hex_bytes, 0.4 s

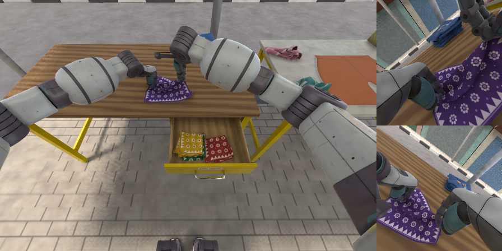R -37 484 620, 0 100 -1, -4 1 100, 0, tips 21 58 149, 31 68 153, 5 69 153. L -206 586 672, -2 100 3, -18 3 -98, 0, tips 21 -56 149, 29 -68 153, 6 -67 153. Base. Head 0 56. Camera 1409, 0 83 56, 100 0 0

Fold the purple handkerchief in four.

800800800800800800FFF8008008008008008008008008007FC80A76179A81E803FFF800800800800800800800800800800800800800800
